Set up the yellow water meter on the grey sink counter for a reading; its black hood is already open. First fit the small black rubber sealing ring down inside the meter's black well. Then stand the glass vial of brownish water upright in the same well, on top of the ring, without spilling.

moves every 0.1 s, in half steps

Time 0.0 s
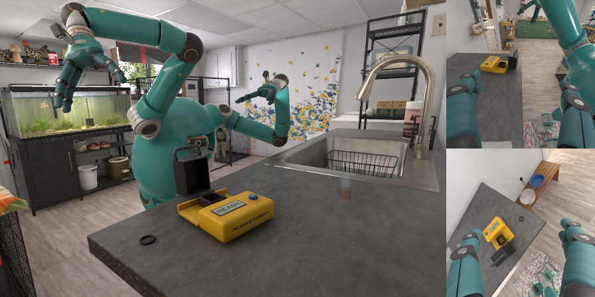C512 R427494386531579447407536499127t500425646i512574647m488574647e473462451 L529504494438532428424502565126t500575645i512426647m488426647e570556561

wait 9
Rt500501500i500499500m500499500 L501500501
R501506499503494503500t500509500i500491500m500491500 L511500515
R503510497505488509500t500512500i500488500m500488500 L523500528
R507514496508482515500t500511500i500489500m500489500 L532500539
R509518495509476516500t500508499i500490499m500490499 L537500545
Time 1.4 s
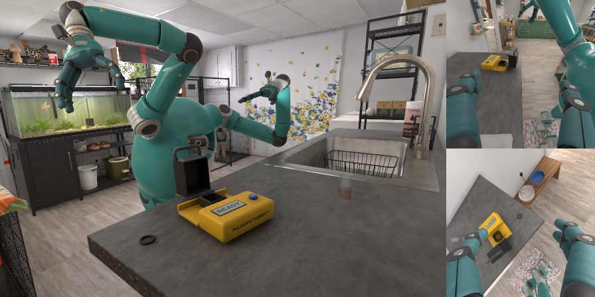C512 R428496386530583453405530492109t500436646i512562647m488562647e473462450 L533504500439532428424502565126t500575645i512426647m488426647e570557565

R509520495510472518500t500506500i500489500m500489500 L536500543
R509520492512472519500t500506500i500489500m500489500 L530500540
R509522492513472521500t500506500i500488500m500488500 L525500531
R510522493512472519500t500507500i500489496m500489496 L517500522
R512522492512472519500t500508499i500489491m500489491 L511500512
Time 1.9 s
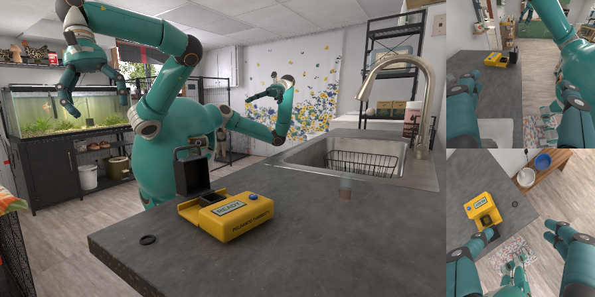C512 R430503384525592470406516469082t500446646i512545646m488545646e473465446 L541504509439532428424502565126t500575645i512426647m488426647e570557572

R510522491512472519500t500508500i500487485m500487485e499502496 L503500503
R510522491512470519500t500509497i500489488m500489488e496492504
R512524492512472519500t500509493i500496493m500496493e501502499
R521542487511478515500t500509490i500498497m500498497
R531564478508486512500t500512487i500499499m500499499
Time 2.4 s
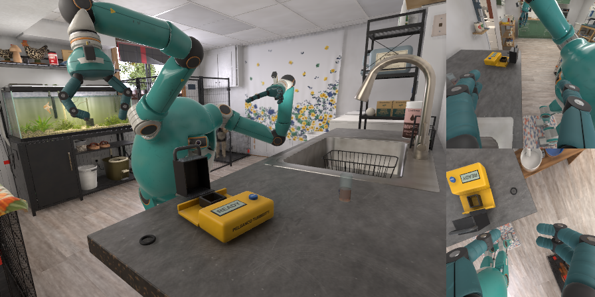C512 R434511382514598487415505447054t500460639i512531631m488531631e474467444 L541504510439532428424502565126t500575645i512426647m488426647e570557572

R539576468505492509500t500511495i500497498m500497498
R542584465507496507500t500498501i500499500m500499500
R542586463505496506500t500498499
R543588461504496504500t500500496
R545586460505496506500t500504497i500497499m500497499
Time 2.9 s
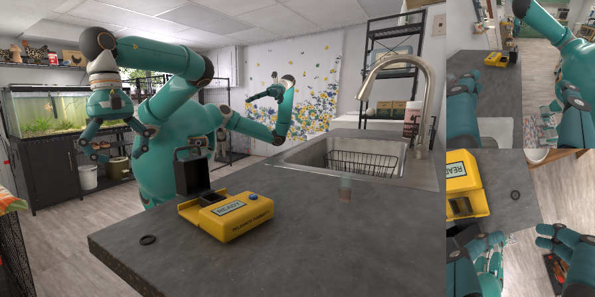C512 R445534373508599493418503443047t500466632i512530631m488530631e482482438 L541504510439532428424502565126t500575645i512426647m488426647e570557572

R543586458504496507500t500509497i500492497m500492497
R542584460503496506500t500500499i500499500m500499500
R539582465504496504500t500499499i500503501m500503501
R530574473504498504500
R521564481504498504500
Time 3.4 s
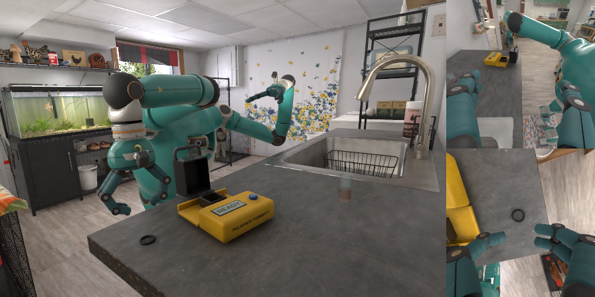C512 R455558363502600498420501440043t500469630i512529630m488529630e485497432 L541504510439532428424502565126t500575645i512426647m488426647e570557572

R512550489503498503500
R503536495501498501500
R501518499
hold
hold
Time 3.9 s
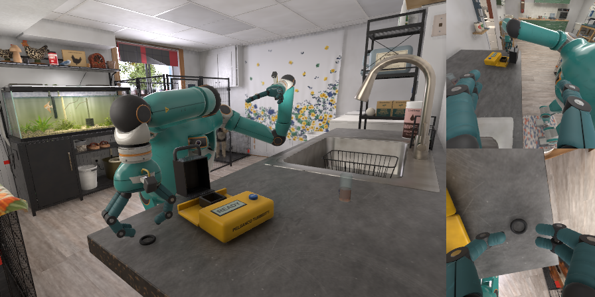C512 R457566362500600500421500439044t500469630i512530630m488530630e486502431 L541504510439532428424502565126t500575645i512426647m488426647e570557572

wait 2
R500502500
R500506503
R500510503
R501512501
R501512501500500503500
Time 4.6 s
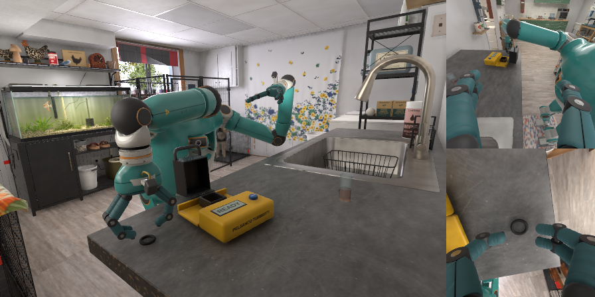C512 R457568362501600500421500439044t500469630i512530630m488530630e486503431 L541504510439532428424502565126t500575645i512426647m488426647e570557572

R500512503
R500510503
R501510501
R501512501
R500512500
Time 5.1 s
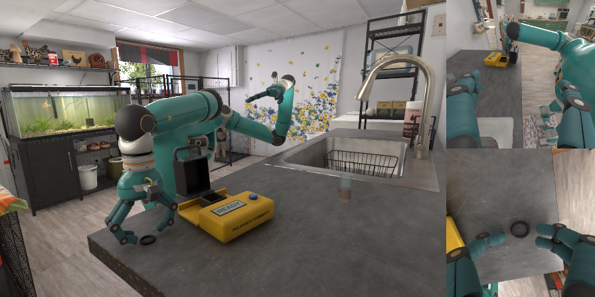C512 R457571363499600500421499439044t500469630i512530630m488530630e487505431 L541504510439532428424502565126t500575645i512426647m488426647e570557572

R500510500
R500510500
R500512500
R499512499
R500512500
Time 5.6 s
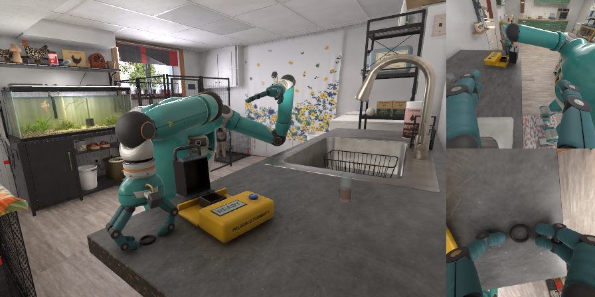C512 R457574363499600500421499439044t500469629i512530630m488530630e487507431 L541504510439532428424502565126t500575645i512426647m488426647e570557572

R500500500
hold
hold
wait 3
Rt500504500i500498500m500498500
Rt500507500i500495500m500495500
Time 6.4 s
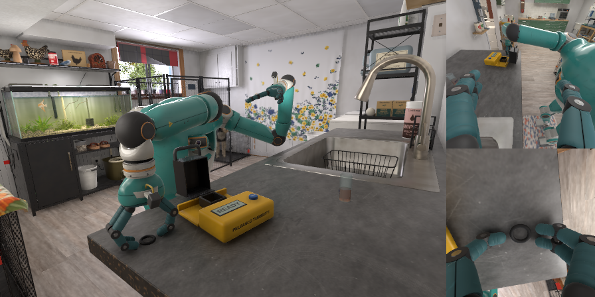C512 R457574363499600500421499439042t500471630i512529630m488529630e487507431 L541504510439532428424502565126t500575645i512426647m488426647e570557572

hold
Ri500495500m500495500
Rt500502500i500495500m500495500
Ri500495500m500495500
Rt500502500i500495500m500495500
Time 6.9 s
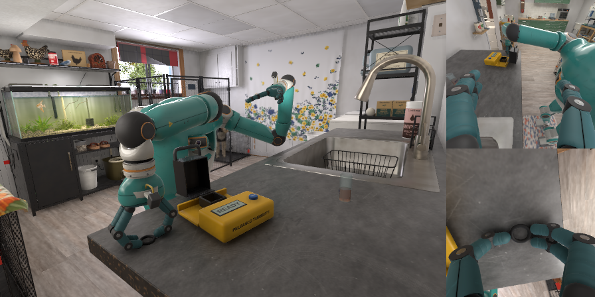C512 R457574363499600500421499439029t500476630i512521630m488522630e487507431 L541504510439532428424502565126t500575645i512426647m488426647e570557572

Rt500503500i500495500m500495500
Rt500503500i500495500m500495500
Rt500498500i500501500m500495500
R500502500m500495500
Ri500502500m500495500
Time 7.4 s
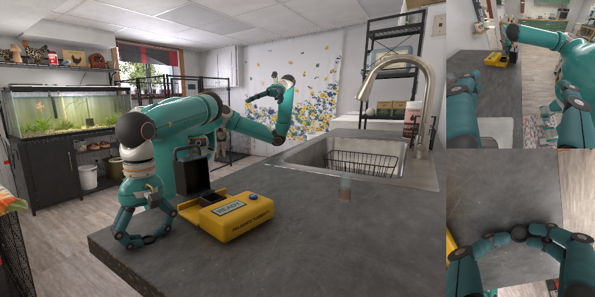C512 R457574363499600500421499439025t500476629i512520631m488515631e487507431 L541504510439532428424502565126t500575645i512426647m488426647e570557572

Rm500498500
R500502500t500504499i500498499m500500499
Rt500506499i500496499m500499499
hold
Rm500497499
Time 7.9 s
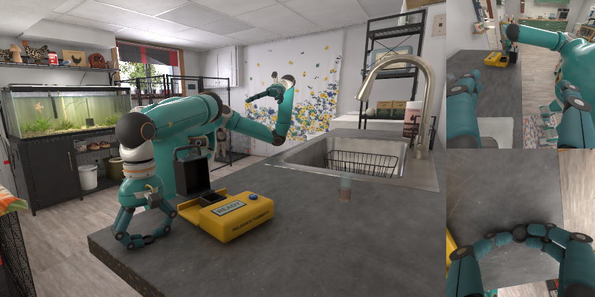C512 R457574363499600500421499439020t500479629i512518630m488514630e487507431 L541504510439532428424502565126t500575645i512426647m488426647e570557572

Ri500498499
R500502500i500498500
hold
hold
Rt500503499i500498499m500497499
hold
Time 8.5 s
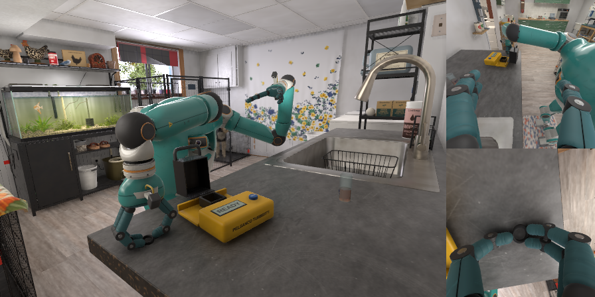C512 R457574363499600500421499439018t500480629i512517630m488513630e487507431 L541504510439532428424502565126t500575645i512426647m488426647e570557572

Ri500498499m500497499
hold
R500500500t500502500
R500494500
R500486500
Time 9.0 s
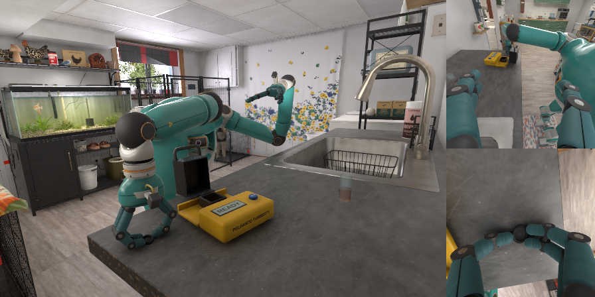C512 R457574363499600500421499439017t500480629i512516630m488513630e487507431 L541504510439532428424502565126t500575645i512426647m488426647e570557572

R504470504499498499500i500498500m500497500
R511452509497498497500
R532446530497498497500
R555448553497498497500
R572456565495498497500t500503499
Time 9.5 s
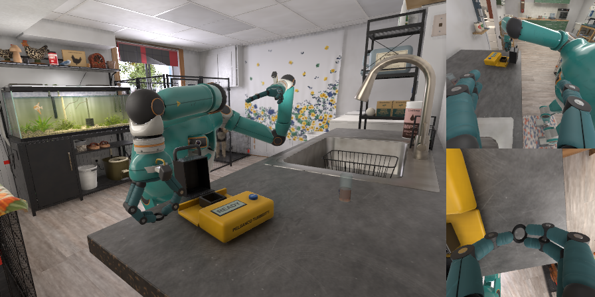C512 R464562369502600498422500438017t500480629i512515630m488512631e491500440 L541504510439532428424502565126t500575645i512426647m488426647e570557572

R577466571496498496500
R577474571497498497500
R574478568497498497500
R568490560497498497500
R557504551497498497500
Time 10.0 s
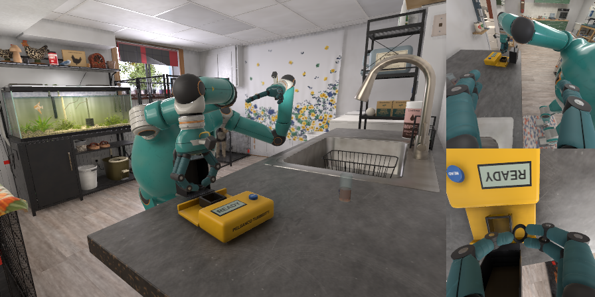C512 R484555388505600493423499436016t500481630i512515630m488512631e500498464 L541504510438532428424502565126t500575645i512426647m488426647e570557572

R538518533497498497500
R518526514499498496500
R505522503
hold
hold
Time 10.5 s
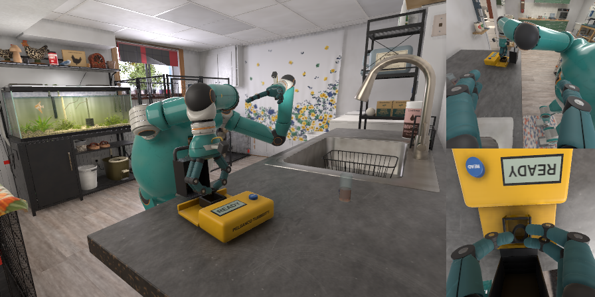C512 R490560393507599492424500435016t500481629i512515630m488512631e502501470 L541504510439532428424502565126t500575645i512426647m488426647e570557572

hold
hold
R499502501
R501504504e500496506
R501506507
R502508509
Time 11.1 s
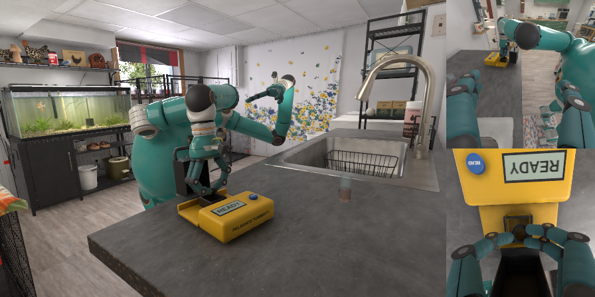C512 R490561394507599492424500435016t500481629i512515630m488512631e502501471 L541504510439532428424502565126t500575645i512426647m488426647e570557572

R501510507
R501508504
R500510503
R500512500
R500512500
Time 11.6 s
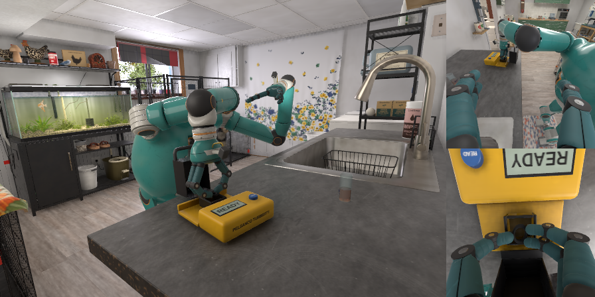C512 R490563395507599492424500435016t500481629i512515630m488512631e502502472 L541504510439532428424502565126t500575645i512426647m488426647e570557572

R500510500
R501510501m500497498
R500500500t500503499i500497499m500496498
hold
hold
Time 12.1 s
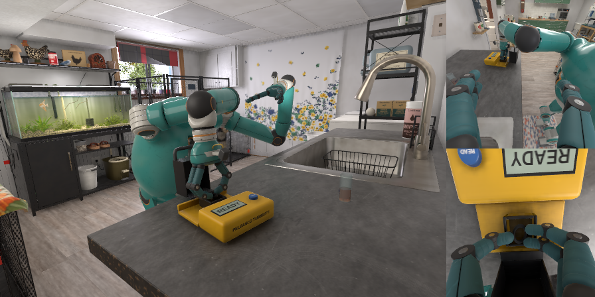C512 R490564395507599492424500435015t500481629i512515630m488512631e502503472 L541504510439532428424502565126t500575645i512426647m488426647e570557572

hold
hold
hold
Rt500502500i500499500m500498499
Rt500501500m500499500
Rt500499500i500501500m500501500
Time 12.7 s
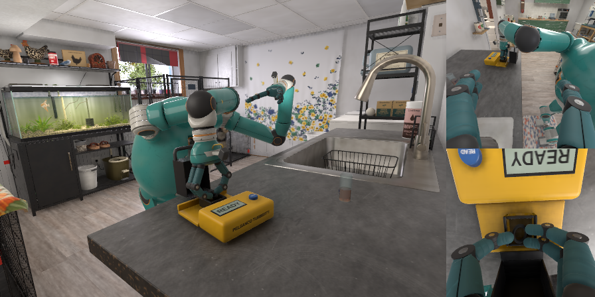C512 R490564395507599492424500435015t500481630i512515630m488512631e502503472 L541504510439532428424502565126t500575645i512426647m488426647e570557572

Rt500497500i500503500m500503500
Rt500496500i500504500m500504500
Rt500494501i500506500m500507500
Rt500487500i500512500m500516500
R500500500t500486500m500517499
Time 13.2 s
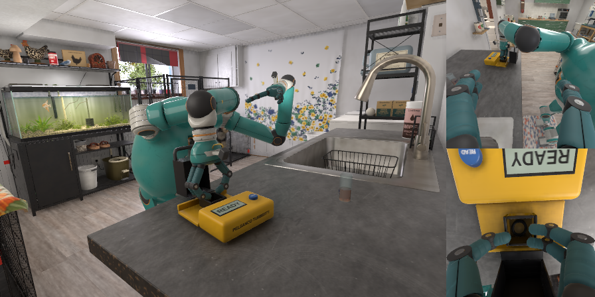C512 R490564395507599492424501435029t500475629i512522630m488518630e502503472 L541504510439532428424502565126t500575645i512426647m488426647e570557572

Rt500487501m500516500
Rt500494501m500513500
Rt500503500m500509501
Rt500506500
Rm500497501
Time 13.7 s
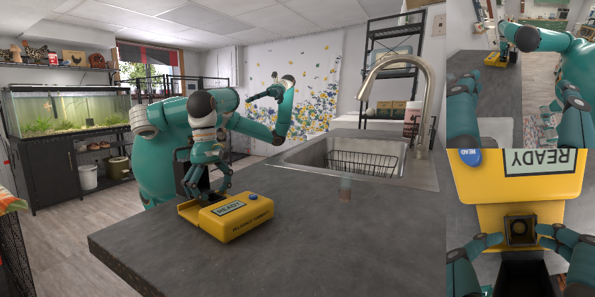C512 R490564395507599492424500435049t500467630i512529631m488536630e502503472 L541504510439532428424502565126t500575645i512426647m488426647e570557572

Rt500503500m500494501
Rm500493500
R503492500499498499500t500496502i500506505m500502505
R507474502497496497500t500492506i500508507m500506507
R521458505495492494500t500493506
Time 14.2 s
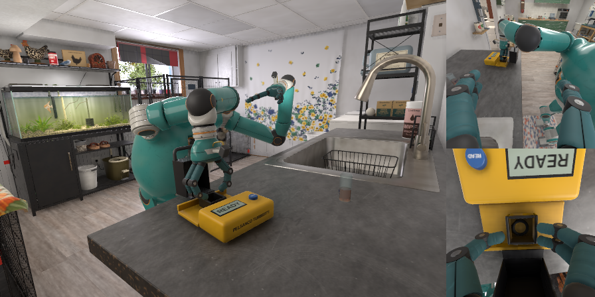C512 R491561395508599492425501434052t500466632i512534635m488535635e502502473 L541504510439532428424502565126t500575645i512426647m488426647e570557572

R551456508493488493500t500497503
R580464511493486493500
R597478515492486491500
R603488515492486491500
R603492515492488491500t500499501
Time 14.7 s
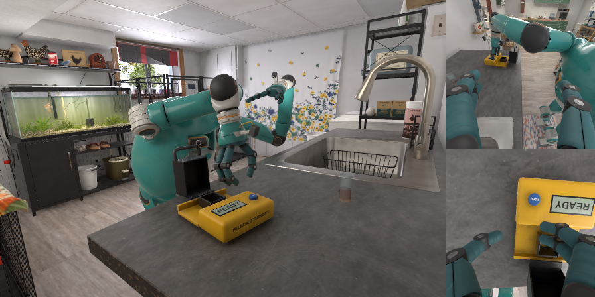C512 R512553398517598486434501425058t500463636i512537637m488538638e502501481 L541504510439532428424502565126t500575645i512426647m488426647e570557572

R603492515492488491500e500504521
R603492515493486490500
R603490515493486490500
R601494514492488491500
R601492514492488491500
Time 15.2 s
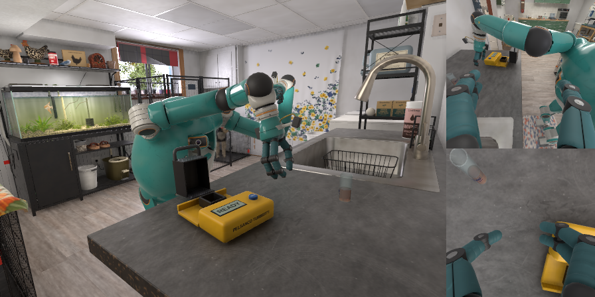C512 R541551403527595483443501418059t500462637i512537637m488538638e503503484 L541504510439532428424502565126t500575645i512426647m488426647e570557572

R600494515492488491500
R593498511495488491500
R580502506495490491500
R562506501495492491500
R544512498495492494500
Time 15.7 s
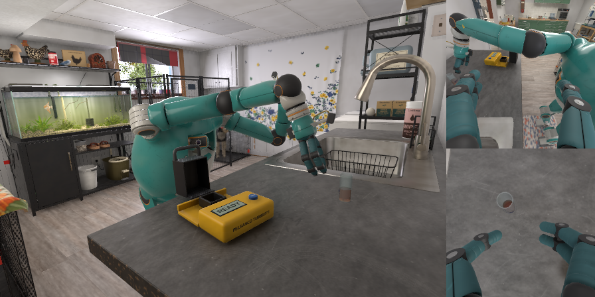C512 R565552406535592481452500412059t500462637i512537637m488537638e503506479 L541504510439532428424502565126t500575645i512426647m488426647e570557572

R527514494496494496500
R512510495
R503502497499498499500
R500498500
hold
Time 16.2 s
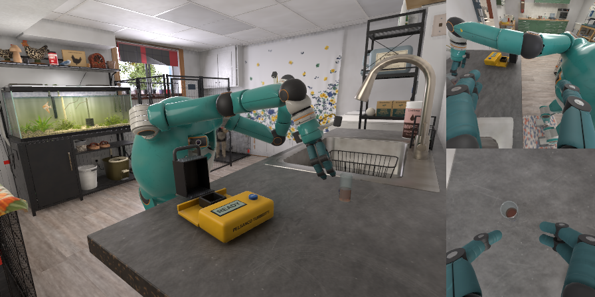C512 R568554405538591480455499411059t500462637i512537637m488537638e503507477 L541504510439532428424502565126t500575645i512426647m488426647e570557572

hold
R517512504t500501499i500498498m500498498
R535524506t500504495i500497497m500497497
R544530501t500503499i500498500m500498500
R544530495501500499500t500501498i500498496m500497496
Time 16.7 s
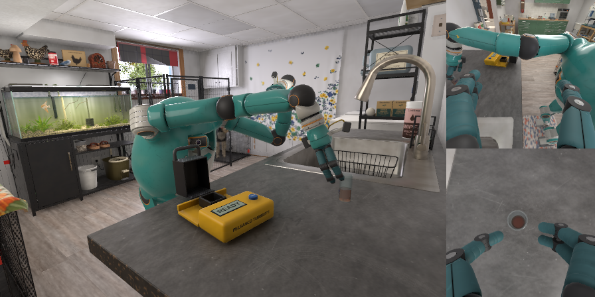C512 R576558406537591480455499411053t500465634i512535636m488535636e504510474 L541504510439532428424502565126t500575645i512426647m488426647e570557572

R537528491t500501500i500500499m500500499
R528520489t500501501i500498499m500498499
R515510492t500501498i500500498m500500498
Rt500501500i500499499m500499499
Rt500499498i500500498m500500498
Rt500500499i500499500m500499500
